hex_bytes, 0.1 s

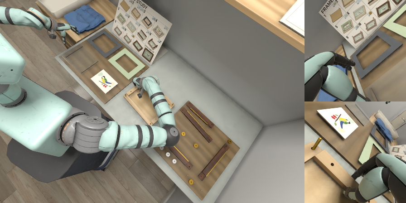R -27 838 413, -1 100 0, -68 -1 74, 10, tips 13 23 105, 13 55 105, 6 38 52. L -427 711 660, 0 100 0, -63 0 -78, 81, tips 13 10 103, 18 -89 104, 3 -89 105. Base. Camera 871, 8 93 35, 100 -8 0

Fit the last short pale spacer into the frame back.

7FF801806800800800FFF800800800800800800800800800800800800800800800000800800800800800800800800800800800800
